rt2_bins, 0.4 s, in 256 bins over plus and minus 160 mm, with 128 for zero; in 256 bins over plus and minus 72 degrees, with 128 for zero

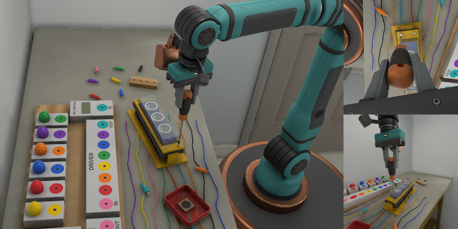R 540 194 231, 0 0 -100, 93 37 0, 32. Camera 772 1084 971, -17 -74 -65, -99 13 10

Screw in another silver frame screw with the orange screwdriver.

0 128 128 128 128 128 213 202
